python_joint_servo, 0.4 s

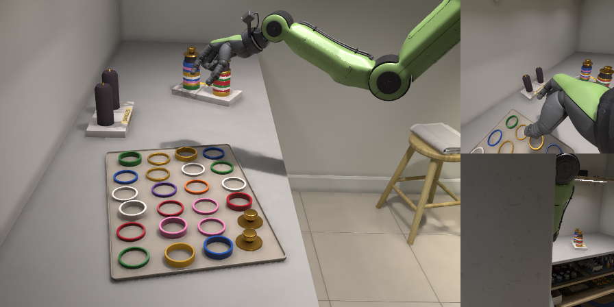R joints 29 -4 84 -59 53, 703 -96 1028, 41 53 -74, 79 -61 0, 44, tips 15 6 125, 15 87 126, 6 44 74, -10 40 66. Torso joints 817. Base. Camera 243 1019 1450, 28 -84 -47, -94 -34 5
arm.servo_j([0.508, -0.064, 1.465, -1.032, 0.920])
arm.gripper.move(0.044)
arm.move_thumb(0.015, 0.006, 0.125)
arm.move_index(0.015, 0.087, 0.126)
arm.move_middle(0.006, 0.044, 0.074)
arm.move_ring(-0.010, 0.040, 0.066)
torso.move(0.817)
base.move(0.000, 0.000, 0.000)

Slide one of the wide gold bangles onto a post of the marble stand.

arm.servo_j([0.508, -0.063, 1.463, -1.031, 0.921])
arm.move_ring(-0.010, 0.040, 0.065)
torso.move(0.773)
